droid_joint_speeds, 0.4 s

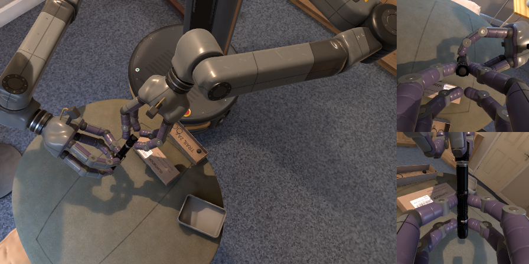R joints 50 -11 -34 51 85 -80 -18, 647 293 100, -31 88 -37, 74 46 49, 11, tips 23 -15 175, 22 15 175, -22 16 175, -22 -18 175. L joints -32 76 31 127 -112 60 -47, 567 307 169, 59 -14 -79, 11 -96 26, 16, tips 22 17 176, 22 -19 176, -22 -7 173, -22 12 173. Torso joints 538. Camera 731 563 894, -35 -19 -92, -67 74 10

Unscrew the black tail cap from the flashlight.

[0.00, 0.00, 0.00, 0.00, 0.00, 0.00, 0.00, 1.00, 0.000, 0.000, 0.000, 0.000, 0.000, 0.000, 0.000, 0.000, 0.000, 0.000, 0.000, 0.000, 0.33, 0.14, -0.30, -0.02, 0.03, 0.02, 1.91, 0.99, 0.000, 0.002, 0.000, 0.000, -0.006, 0.003, 0.000, -0.004, 0.002, 0.000, 0.005, 0.002, 0.000]
